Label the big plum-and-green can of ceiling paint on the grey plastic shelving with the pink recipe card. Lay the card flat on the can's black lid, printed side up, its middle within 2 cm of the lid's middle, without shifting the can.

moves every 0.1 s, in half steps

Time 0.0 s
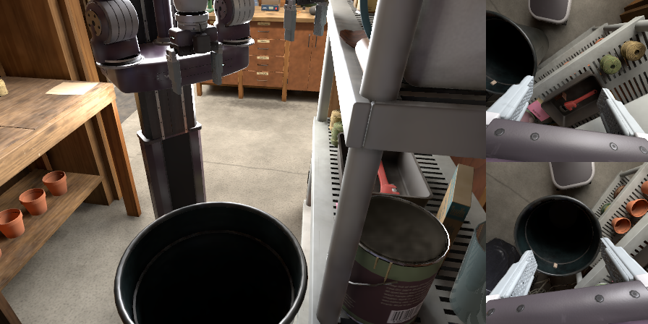C534 R472572435499600501582500557094e434465464 L540553477500600501582500557094e501462522

R498498502 L498498502
R506504496496498496500
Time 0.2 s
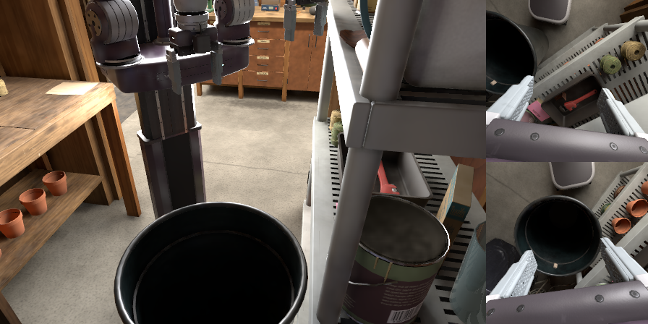C534 R472572435500600500582500557094e434465464 L540553477499600501582500557094e501462522

R520514488492496490500
R534526483488492484500
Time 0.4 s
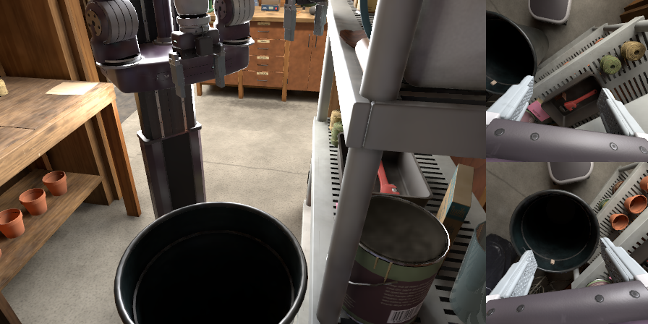C534 R475574433504600497581499558094e435465463 L540553477499600501582500557094e501462522

R547534475484490480500
R557540469480490476500
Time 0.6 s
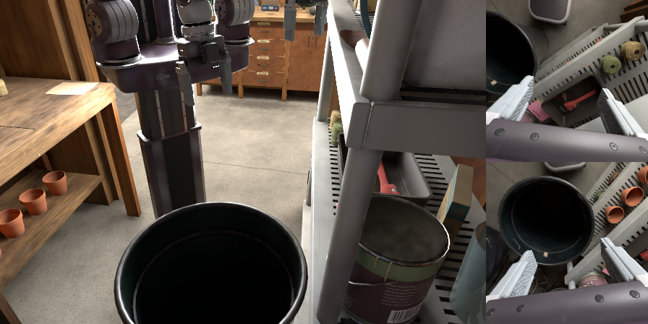C534 R481578430512599491579496562094e438467461 L540553477499600501582500557094e500462522

R563544467479488472500
R567546465477488470500
